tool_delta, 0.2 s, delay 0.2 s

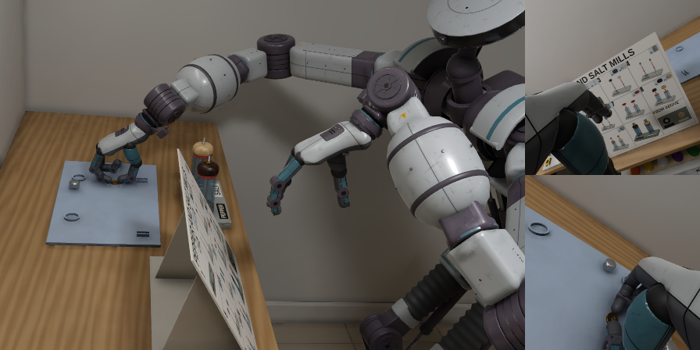R -288 801 1587, 0 100 0, -99 0 -12, 4, tips 24 40 133, 27 74 135, 9 54 93. L 165 557 1125, 0 100 0, 95 0 31, 119, tips 22 14 152, 30 -130 154, 6 -130 154. Base. Camera 809, 6 42 91, 99 -13 0

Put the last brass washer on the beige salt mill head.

R500499486500500500496t501504499i501496499m500500493 L500500500 B500500500
